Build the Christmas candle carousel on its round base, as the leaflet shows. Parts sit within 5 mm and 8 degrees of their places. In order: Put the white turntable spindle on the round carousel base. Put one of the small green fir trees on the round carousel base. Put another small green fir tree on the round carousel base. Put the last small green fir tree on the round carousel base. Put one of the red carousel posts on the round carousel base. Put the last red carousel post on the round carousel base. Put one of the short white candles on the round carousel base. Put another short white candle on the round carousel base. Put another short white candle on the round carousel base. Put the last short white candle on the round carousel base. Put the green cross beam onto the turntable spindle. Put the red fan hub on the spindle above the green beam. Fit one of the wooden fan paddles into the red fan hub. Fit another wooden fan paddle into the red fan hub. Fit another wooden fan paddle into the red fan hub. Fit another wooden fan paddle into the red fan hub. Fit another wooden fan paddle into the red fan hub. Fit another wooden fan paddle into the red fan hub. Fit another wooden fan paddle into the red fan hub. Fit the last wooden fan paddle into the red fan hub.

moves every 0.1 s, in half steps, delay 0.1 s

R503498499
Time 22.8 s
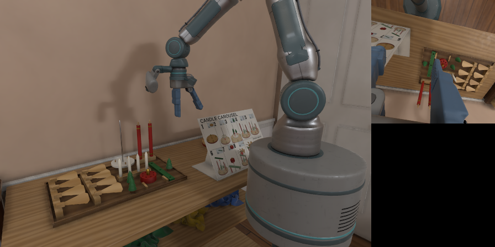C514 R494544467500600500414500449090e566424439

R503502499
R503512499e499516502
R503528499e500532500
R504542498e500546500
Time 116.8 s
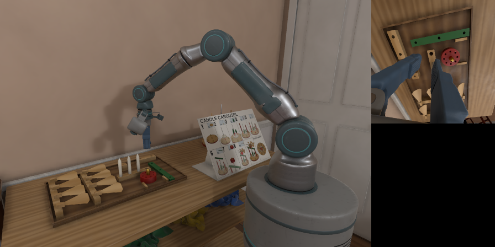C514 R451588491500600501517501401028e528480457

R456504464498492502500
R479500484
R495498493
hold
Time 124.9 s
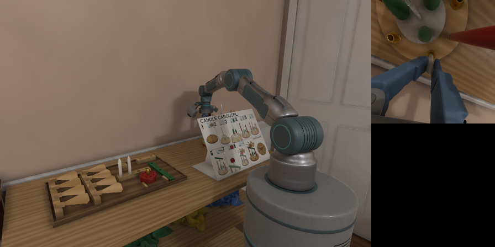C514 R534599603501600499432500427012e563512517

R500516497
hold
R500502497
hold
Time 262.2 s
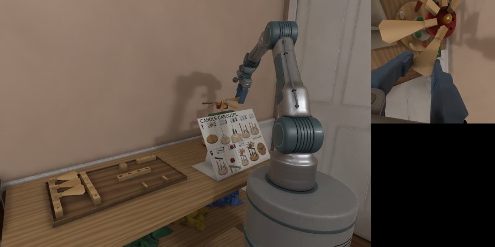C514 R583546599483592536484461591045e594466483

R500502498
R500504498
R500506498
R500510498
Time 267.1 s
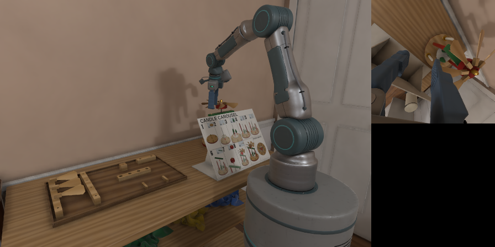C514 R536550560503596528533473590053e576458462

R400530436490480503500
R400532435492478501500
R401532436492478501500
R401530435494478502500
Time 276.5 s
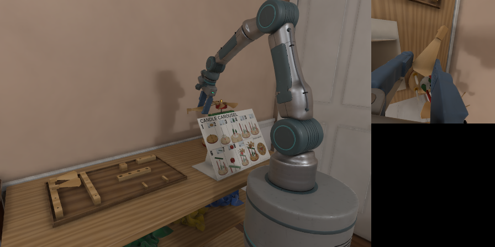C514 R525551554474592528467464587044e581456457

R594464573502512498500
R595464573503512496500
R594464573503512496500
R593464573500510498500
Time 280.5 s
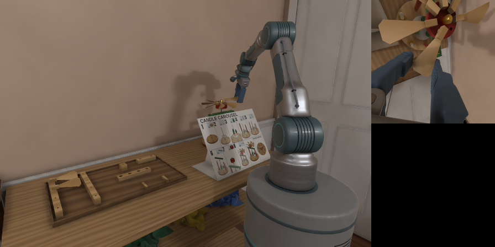C514 R582546599489593535487463592044e592467483

R500504498
R498506496
R500506496
R500508498
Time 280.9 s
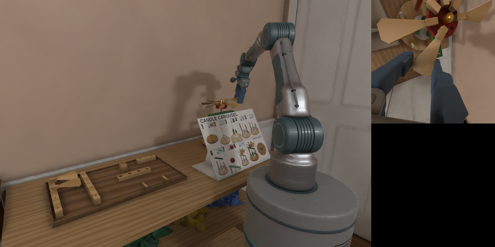C514 R582547599488593534487464592044e592467484

R502510498
R500512498
R500510496
R500506496
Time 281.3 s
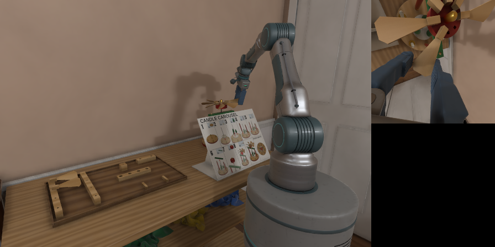C514 R582550599488593534487464592044e592468485

hold
hold
hold
R501500486502514502500
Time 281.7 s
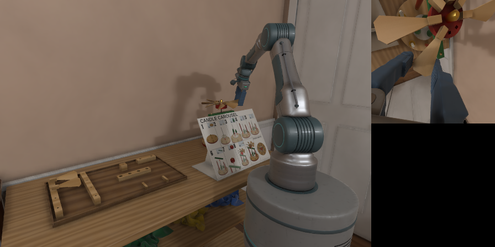C514 R582550599488593534487464592044e592468485

R501502474502532504500
R499500462502544502500
R497498458502548500500
R496498458500548500500
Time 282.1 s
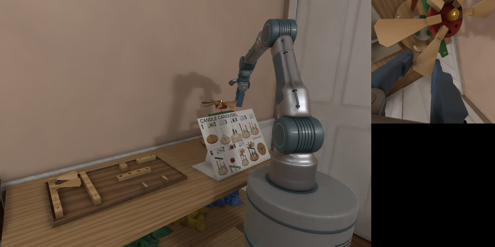C514 R582551593496592538513462592044e591464478

R492498458500546500500
R488498464499546498500
R486498465499544498500
R486498466500542500500
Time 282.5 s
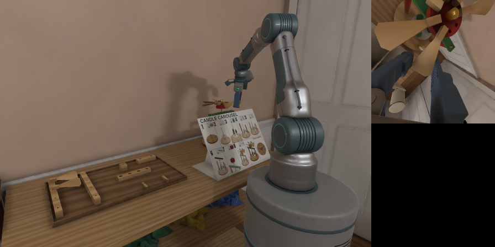C514 R580551586509592538541462583044e588461473

R486498468500540500500
R485498473500534500500
R486498480499526501500
R495498490497506500500
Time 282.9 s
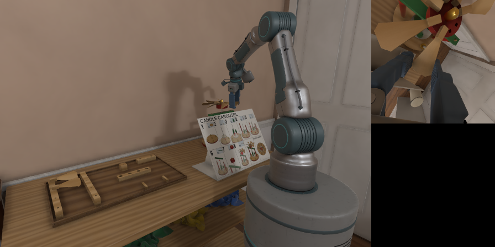C514 R578551582517592535560462571044e585461471

R503496503497488500500
R506496505
R504498501500494500500
hold
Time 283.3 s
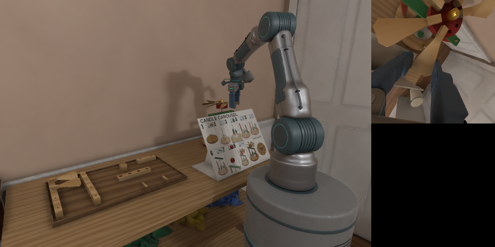C514 R578551582515593535556463574044e586461472

R500496497
hold
R499498499500500500510
R500498497501500501508
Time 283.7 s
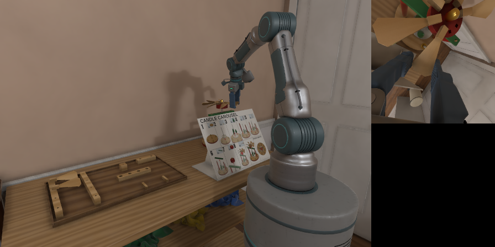C514 R578551582515592535555463575045e586461472

hold
R500496497
R500484497
R500462500
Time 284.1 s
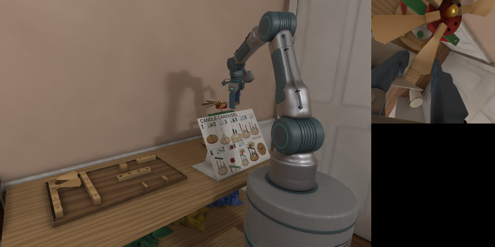C514 R578551582515592535556463574053e586461471

R497432497500498500500
R486406492500496500500
R460416476500490500500
R425454457500482500500
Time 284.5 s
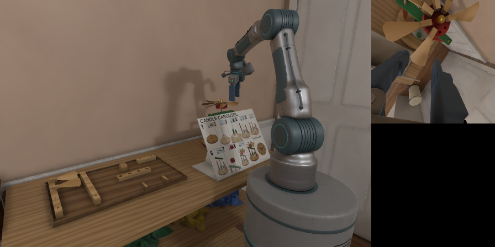C514 R575535581513592536553463576053e586458466

R402498443500476500500
R394522437500474503500
R397534438500476503500
R398538438500476503500
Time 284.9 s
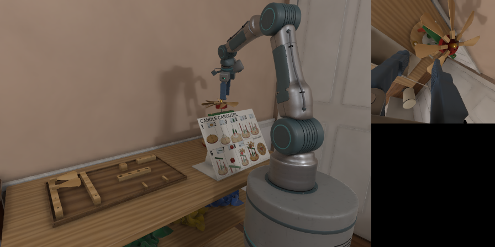C514 R555538570507592538540463584053e583456459

R398540438500474503500
R399538438501474504500
R400538438500474504500
R399538439499474503500
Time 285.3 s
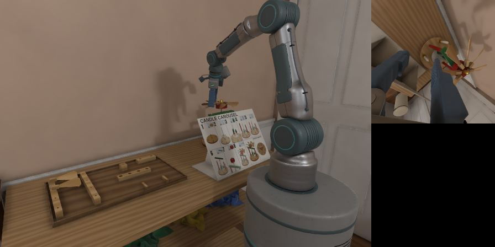C514 R535546558499592539525463589053e579455455

R397540439499474503500
R398540439497474503500
R399538437498474505500
R400538438499474504500
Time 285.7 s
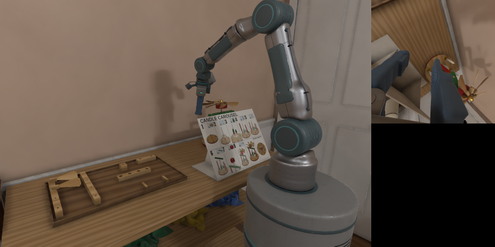C514 R514554546491592537509464593053e574456454

R400538438499474504500
R398538439498474502500
R399538439499474504500
R399540439499474504500
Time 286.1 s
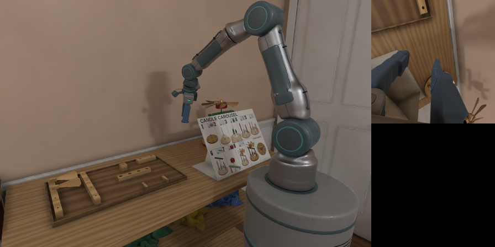C514 R494562534484592535493464593053e566458455

R400538441498474504500
R399538440498474504500
R400538440498474504500
R401538439498474504500
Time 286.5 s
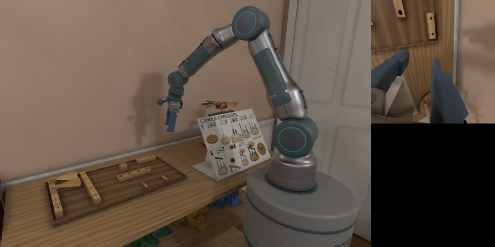C514 R473570522476592531478464591053e555463456

R401538439498474502500
R401538440499474504500
R401538441499474504500
R403536441499474504500
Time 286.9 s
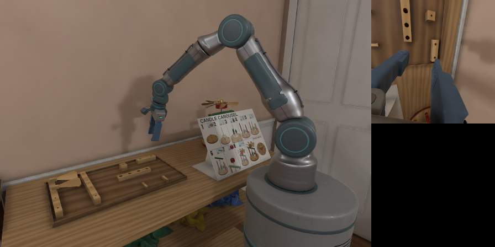C514 R453579510471592525462465586053e543469456

R403536440497474503500
R402538440497474503500
R400538441499474504500
R402538440498474504500
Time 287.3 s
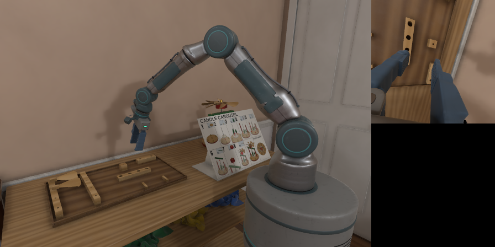C514 R432587499466592518448465578053e530479455

R403536439498474504500
R403536440498474504500
R402536441498476503500
R407536445498476503500
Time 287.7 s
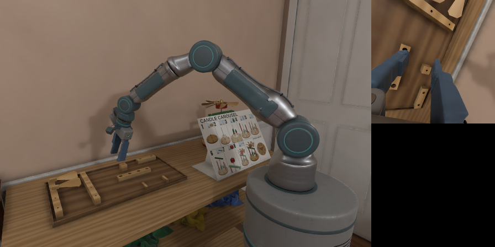C514 R412595486463592511435466568053e517491453

R421530452498480503500
R442522464498484503500
R464510477499490502500
R485502492
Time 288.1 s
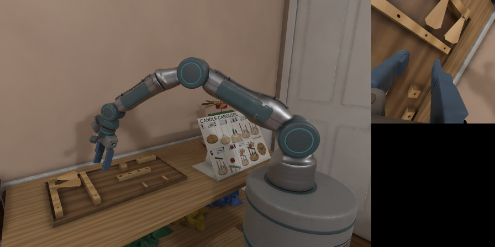C514 R399600478462592506428466560053e508503452

hold
R504496501500500503500
R503496500
hold
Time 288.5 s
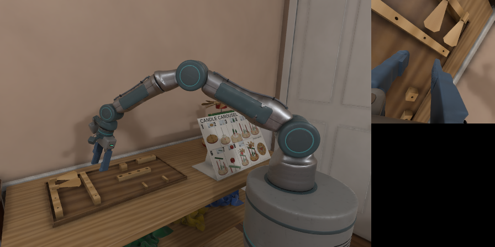C514 R399600478461592505428466560053e508503452

hold
hold
R504496501
R506496503
R506496503
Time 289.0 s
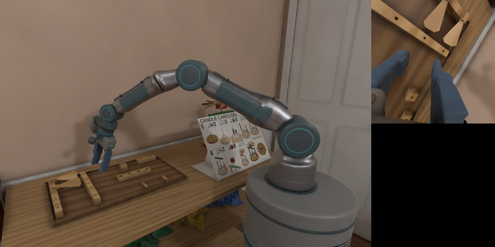C514 R399600479461592505428466560053e508503452

hold
hold
hold
B499506500
B496519500
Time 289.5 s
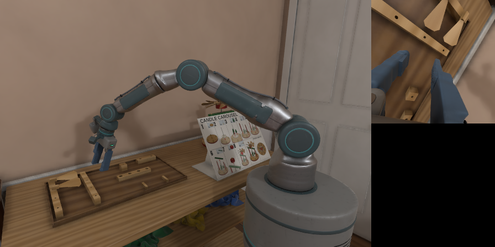C514 R399600479461592505428466560053e508503451

B493536500
B491548500
B491552500
B492547500
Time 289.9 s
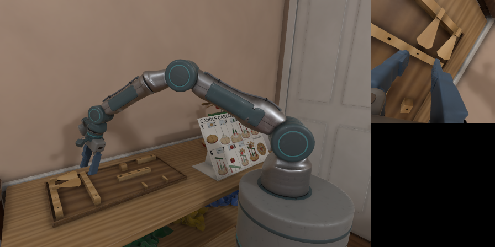C514 R385600467461592506428466560053e495503440

B494535500
B497518500
hold
hold
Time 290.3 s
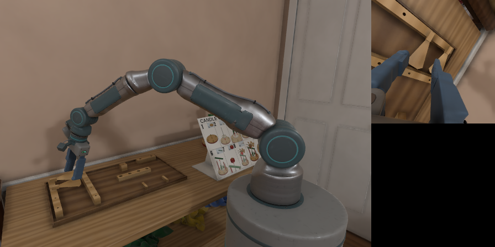C514 R379600461461592506428466560053e488502434

hold
hold
hold
hold
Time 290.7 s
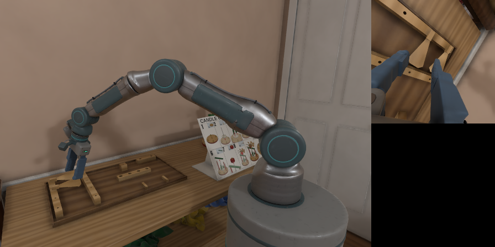C514 R379600461461592505428466560053e488503434

hold
R504514498
R506534497
R507548498
R507546498501500501500
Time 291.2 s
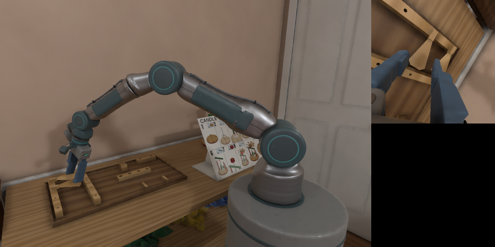C514 R379606461461592505428466560053e487505434

R507536498
R507526496
R506510497
hold
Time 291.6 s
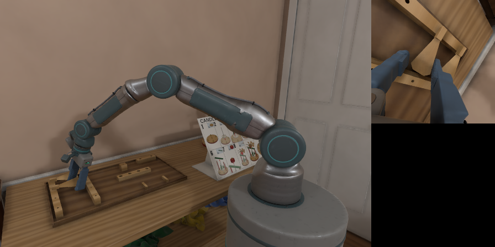C514 R380613461460592506428465560053e486507435

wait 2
R503496500500500500460
R503496500500500500460
R503496500500500500460
R503496500500500500460
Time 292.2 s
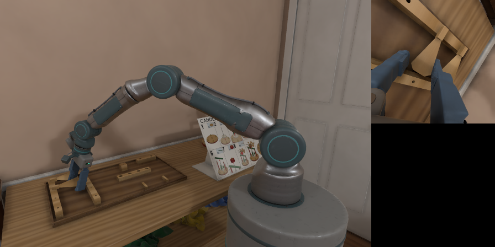C514 R380613461461592506428465560045e486507435

R501492499500500500490
R501470499500500503490
R503444500500502503490
R510418507
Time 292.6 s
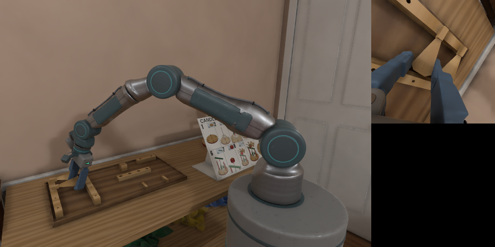C514 R380610461460591506428465560045e487504434

R522412515
R550422535501504499500
R577442552500508497500
R594456563500510497500
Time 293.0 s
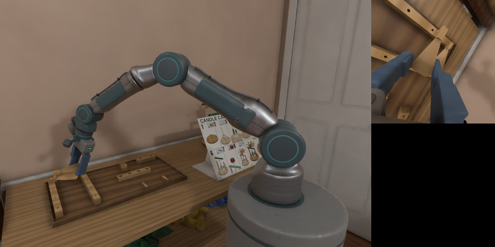C514 R386594465460591507430464561044e496492436

R598464567501510498500
R599466565501510498500
R599466565501510498500
R598464566501512496500
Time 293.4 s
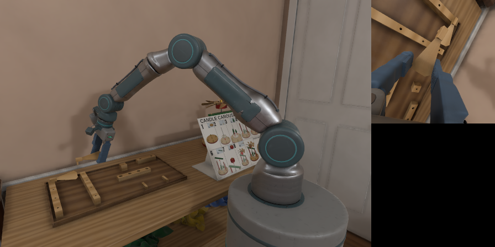C514 R405588478461591510434464566044e508480440

R598466566501512496500
R598466566501510498500
R598466565501510498500
R597466567501510498500
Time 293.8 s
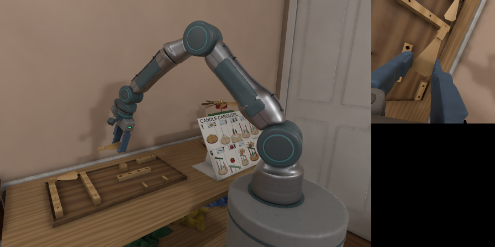C514 R425581492463592513438465570044e521472443

R595466566502510497500
R597466567502510497500
R598466566501512498500
R598466566501512498500
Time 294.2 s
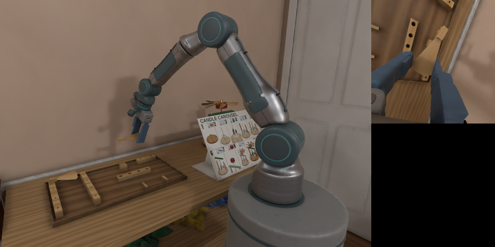C514 R444575505465592517443465574044e532466444

R597466564501510498500
R596466566502510496500
R598468567502510496500
R599466567501510498500
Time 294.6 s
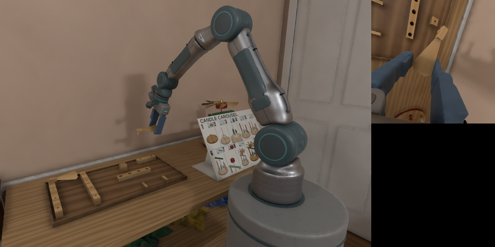C514 R463569518467592519448465578044e542462446

R597466567501512498500
R598466565501512498500
R597466564502510496500
R597466566501510496500
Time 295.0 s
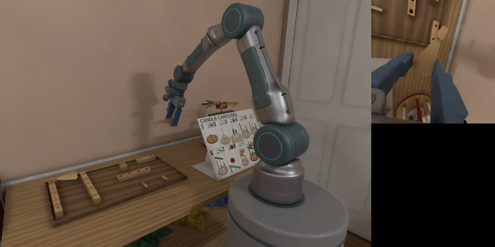C514 R483563531469593522454465582044e551460447

R595466566501510496500
R595468566501512498500
R597468564501512498500
R597468564501510498500
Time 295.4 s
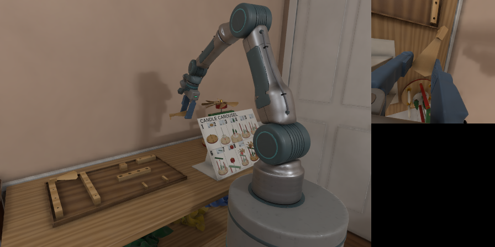C514 R502556545472593524460466585044e557460450

R595468566502510499500
R596466566502510499500
R597466564503512497500
R596466564501512496500
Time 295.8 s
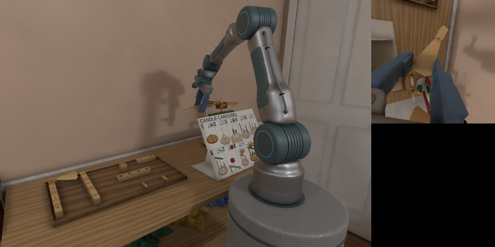C514 R521550558474593526465466587044e563461455

R595468564501510496500
R596468564500510498500
R596468564502510498500
R595466564502510498500
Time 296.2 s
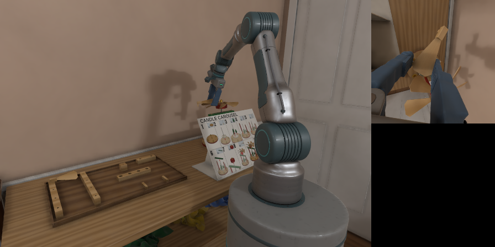C514 R541544571477593528471466590044e568465462

R594466562502510498500
R595466563500512498500
R595466563500512498500
R594470565502510498500
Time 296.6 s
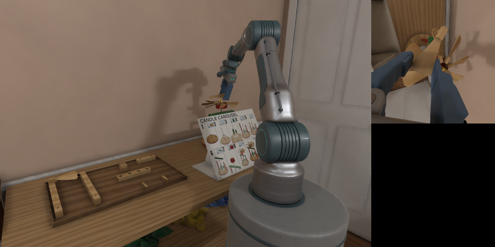C514 R560537585480594529477466591044e574471472

R594476563502510498500
R587500557502510498500
R574528549502508498500
R543552529502506498500
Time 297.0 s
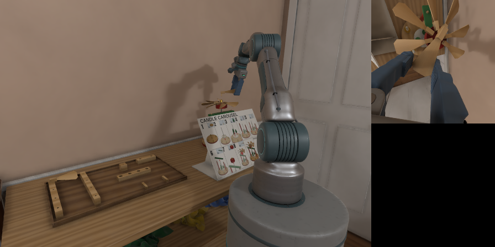C514 R579535597483594531483466593044e581482484

R516554508
R500534496
R498510494
hold
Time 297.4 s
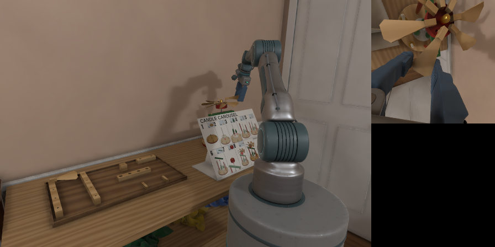C514 R582545600484593532485466593044e582483485

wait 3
R496496494
hold
R496496494
hold
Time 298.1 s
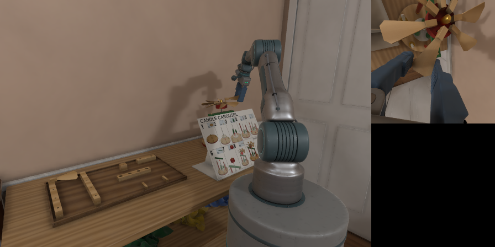C514 R582544600484593532485466593044e582483485

hold
R498498498500498498500
R498500500498494498500
R498500502498494498500
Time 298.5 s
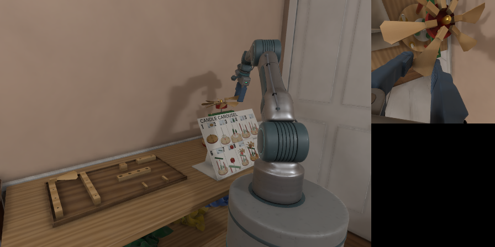C514 R582545600485594531483466593044e582483485

R498500502498494498500
hold
hold
hold
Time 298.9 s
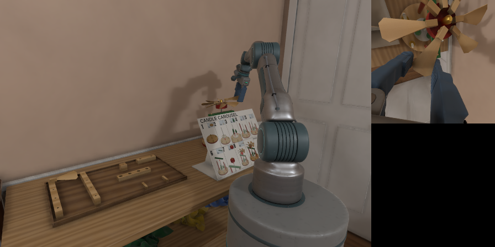C514 R582545601485594530480468592044e582485487

R500498496502500502500
R500500498
R500502498
R500504498
R500506498
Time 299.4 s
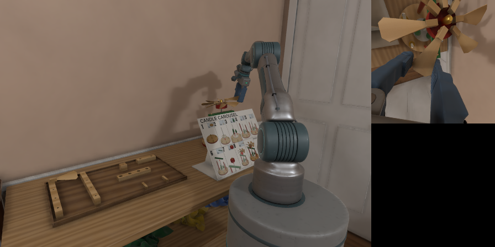C514 R582546601484594530480467592044e582485487

R500506496
R500508496
R500510496
R500510496
